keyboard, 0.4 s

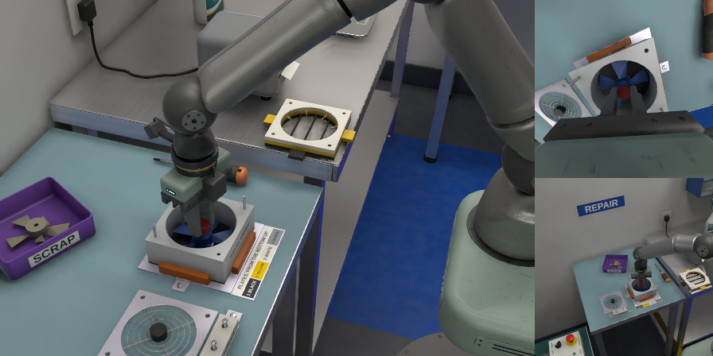R -104 731 747, 0 100 0, 59 0 81, 22. Base. Camera 1586, 0 65 76, 100 0 0

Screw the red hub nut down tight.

> e48 x22
